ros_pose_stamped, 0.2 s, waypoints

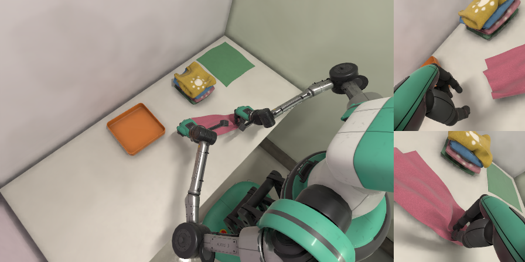R 414 -187 27, 0 -1 -100, 96 -27 1, 0, tips 14 38 125, 17 51 126, 7 45 63, -10 43 56, -22 42 51. L 505 57 90, 0 -1 -100, -97 25 0, 15, tips 15 -25 125, 15 -68 125, 6 -44 74, -10 -40 66, -22 -39 59. Base. Camera 231 420 992, 26 -39 -88, -71 -69 10
right_pose: {position: {x: 0.4135, y: -0.1871, z: 0.0272}, orientation: {x: 0.798, y: 0.603, z: -0.001, w: 0.005}}
right_gripper: {position: 0.0000}
right_thumb: {thumb_x: 0.0140, thumb_y: 0.0383, thumb_z: 0.1254}
right_index: {index_x: 0.0168, index_y: 0.0510, index_z: 0.1255}
right_middle: {middle_x: 0.0067, middle_y: 0.0448, middle_z: 0.0628}
right_ring: {ring_x: -0.0104, ring_y: 0.0426, ring_z: 0.0560}
right_little: {little_x: -0.0218, little_y: 0.0415, little_z: 0.0511}
left_pose: {position: {x: 0.5053, y: 0.0569, z: 0.0903}, orientation: {x: 0.614, y: -0.790, z: 0.003, w: 0.001}}
left_gripper: {position: 0.0155}
left_thumb: {thumb_x: 0.0148, thumb_y: -0.0255, thumb_z: 0.1248}
left_index: {index_x: 0.0152, index_y: -0.0680, index_z: 0.1250}
left_middle: {middle_x: 0.0064, middle_y: -0.0439, middle_z: 0.0742}
left_ring: {ring_x: -0.0097, ring_y: -0.0403, ring_z: 0.0658}
left_little: {little_x: -0.0218, little_y: -0.0388, little_z: 0.0592}
base: {forward: 0.0000, left: 0.0000, turn_left: 0.000}

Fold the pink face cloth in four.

right_pose: {position: {x: 0.4125, y: -0.1871, z: 0.0249}, orientation: {x: 0.798, y: 0.603, z: -0.004, w: 0.002}}
right_gripper: {position: 0.0001}
right_thumb: {thumb_x: 0.0193, thumb_y: 0.0742, thumb_z: 0.1079}
right_index: {index_x: 0.0236, index_y: 0.0183, index_z: 0.1064}
right_middle: {middle_x: 0.0067, middle_y: 0.0449, middle_z: 0.0627}
right_ring: {ring_x: -0.0106, ring_y: 0.0430, ring_z: 0.0558}
right_little: {little_x: -0.0214, little_y: 0.0415, little_z: 0.0511}
left_pose: {position: {x: 0.5049, y: 0.0591, z: 0.0912}, orientation: {x: 0.613, y: -0.790, z: 0.000, w: 0.003}}
left_thumb: {thumb_x: 0.0142, thumb_y: -0.0255, thumb_z: 0.1249}
left_index: {index_x: 0.0150, index_y: -0.0677, index_z: 0.1250}
left_middle: {middle_x: 0.0063, middle_y: -0.0439, middle_z: 0.0744}
left_ring: {ring_x: -0.0097, ring_y: -0.0403, ring_z: 0.0653}
left_little: {little_x: -0.0216, little_y: -0.0388, little_z: 0.0593}
base: {forward: 0.0001, left: 0.0000, turn_left: 0.000}
